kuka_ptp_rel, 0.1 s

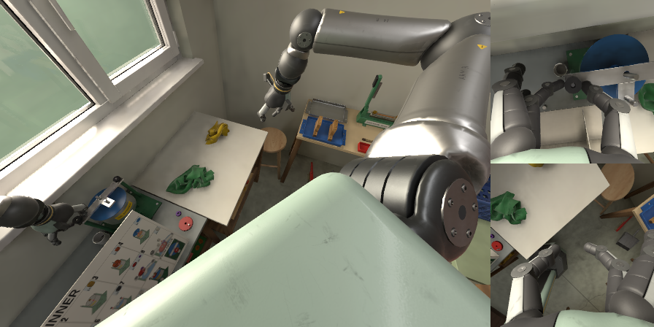R joints 127 73 -123 116 -76 0 -138, 500 -404 392, 25 -1 -97, -1 -100 0, 37, tips 0 -28 145, 23 102 129, 0 26 146, -23 102 129. L joints 95 55 -121 93 -55 -14 -120, 586 404 216, 27 14 -95, 39 -92 -2, 25, tips 0 23 145, 23 -78 145, 0 -20 147, -23 -78 145. Torso joints 845. Base. Camera 114 -38 839, 46 -30 -84, -54 -84 0

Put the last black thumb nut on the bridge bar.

L: PTP_REL {A1 -1.36, A2 -3.00, A3 2.08, A4 -3.33, A5 -4.90, A6 0.90, A7 12.27}
L: GRIP(30.2)
